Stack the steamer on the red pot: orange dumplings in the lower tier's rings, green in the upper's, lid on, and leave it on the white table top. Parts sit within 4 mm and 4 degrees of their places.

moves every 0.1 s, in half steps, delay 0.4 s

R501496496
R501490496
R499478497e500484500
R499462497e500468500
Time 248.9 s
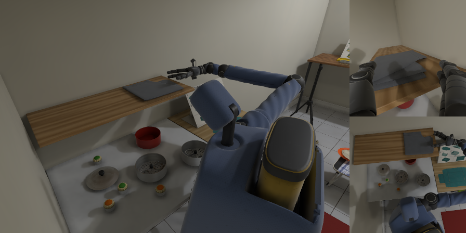C530 R490608579406507466467517593152t500408677i515590678m485590678e664614539

R501450496e500462500
R501454496e502466501
R501460498e502462501
R501472498e501462498
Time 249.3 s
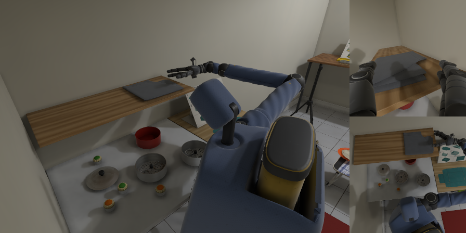C530 R489604579406507466467517593152t500408677i515590678m485590678e663611539

hold
hold
hold
hold
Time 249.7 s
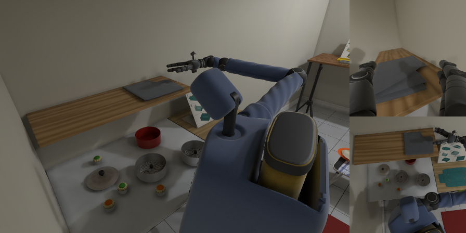C530 R490596579406507466467517593152t500408677i515590678m485590678e664602539

R501494496
B499500500
B494501498
B485502496
B476503494
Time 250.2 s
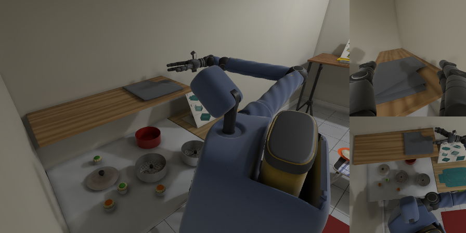C530 R490596579406507466467517593152t500408677i515590678m485590678e664602539

B467504491
B458506489
B451507487
B445508485
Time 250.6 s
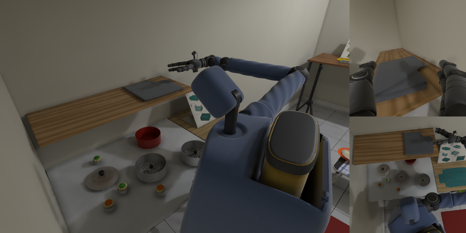C530 R494596577406507466468517593152t500408677i515590678m485590678e670602533

B439509483
B435509482
B433510482
B431510481
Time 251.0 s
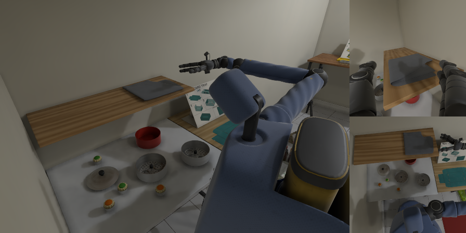C530 R516595566405507470471517594152t500408677i515590678m485590678e692602515

B431510481
B433510481
B436509482
B440508484
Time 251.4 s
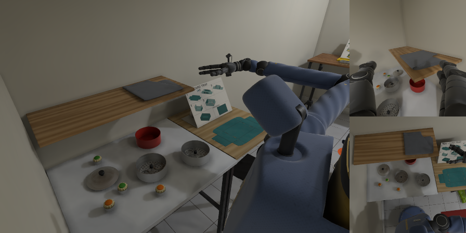C530 R548595549403507475476517596152t500408677i515590678m485590678e720602488

B446508485
B451507486
B459506489
B468505491
